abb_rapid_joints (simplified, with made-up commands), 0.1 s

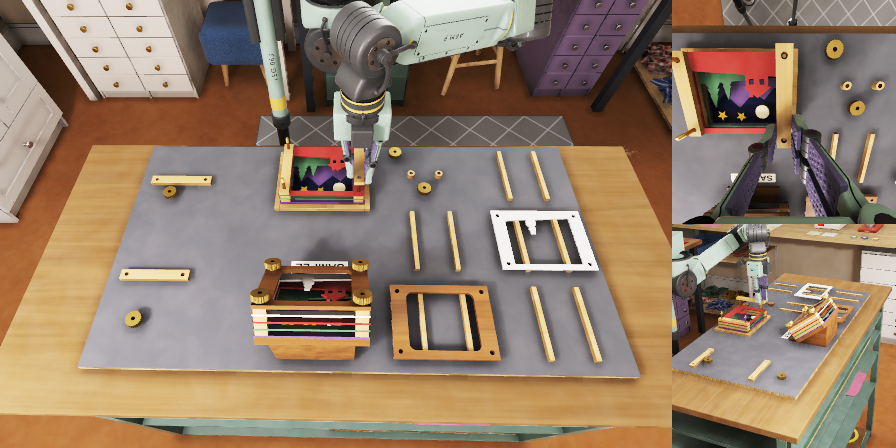R joints -62 107 62 125 60 102 124, 558 -30 960, 0 0 -100, 24 97 0, 18. Torso joints 577. Base. Camera 997 -160 1508, -52 10 -85, 22 98 -2
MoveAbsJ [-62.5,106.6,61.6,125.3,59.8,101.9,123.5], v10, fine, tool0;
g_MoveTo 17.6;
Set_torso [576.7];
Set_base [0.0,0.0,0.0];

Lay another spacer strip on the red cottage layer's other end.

MoveAbsJ [-62.5,106.1,62.2,125.9,60.4,101.4,123.4], v40, fine, tool0;
g_MoveTo 11.6;
Set_base [-0.1,0.0,0.0];
